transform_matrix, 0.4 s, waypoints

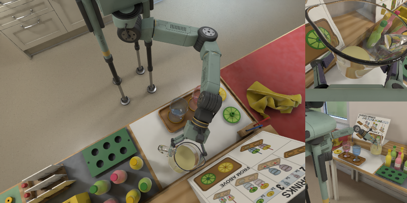R 845 -42 168, 53 -62 -58, -69 -71 13, 108. Base. Camera 841 -172 905, -34 15 -93, 44 90 -1
matrix: 0.494 -0.688 0.531 0.845 -0.325 -0.713 -0.621 -0.042 0.806 0.134 -0.576 0.168; gripper: 0.108
base: 0.000 0.000 0.000

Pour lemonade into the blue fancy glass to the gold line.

matrix: 0.494 -0.688 0.531 0.844 -0.330 -0.714 -0.618 -0.043 0.805 0.130 -0.579 0.173; gripper: 0.090
